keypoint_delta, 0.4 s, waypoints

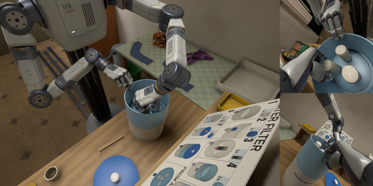R -60 514 486, 46 82 -34, 66 -57 -49, 0, tips 15 39 124, 24 54 125, 7 53 125, -10 43 56, -22 42 51. L 12 526 379, 1 100 1, 100 -1 1, 37, tips 15 -11 125, 15 -82 126, 7 -43 71, -10 -41 61, -22 -40 56. Base. Camera 781, -2 75 66, 100 2 0

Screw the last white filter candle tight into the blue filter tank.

R500500501503497496497502501t501518493i498493497m499490495r500500500l501499501 L501500500479500536517500464t500499500i500500500m500499503r500500504l500500502 B500500500
